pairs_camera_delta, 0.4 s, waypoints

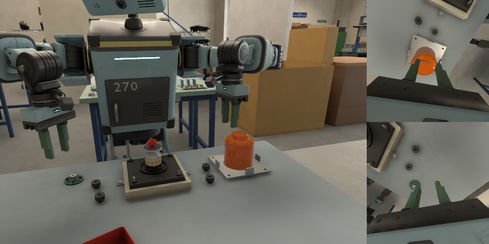R -320 72 622, 2 95 32, -37 30 -88, 37. L 146 -2 770, 1 95 31, -38 -29 88, 40. Base. Camera 404, -1 -95 -31

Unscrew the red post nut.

R: position x=+0 y=+0 z=+0 | L: position x=-83 y=+5 z=-22 rotation rx=+0.8 ry=+50.8 rz=+16.7 grip=-4 | base forward=+0 left=+0 turn_left=+0.0
